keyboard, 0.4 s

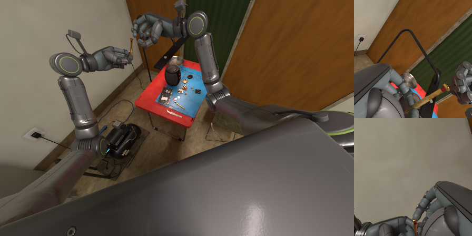R -165 244 509, -80 46 -39, -54 -26 80, 11, tips 21 36 128, 21 77 130, 8 52 88, -12 48 78, -26 47 71. L -197 321 515, 93 31 19, 26 -19 -95, 0, tips 21 -43 127, 23 -65 129, 7 -54 74, -12 -51 67, -26 -50 60. Camera 654, 0 85 52, 100 0 0

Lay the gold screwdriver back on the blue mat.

R> a10 f1 s4 k15 e4 L> a2 r7 s13 k1 q6 l10
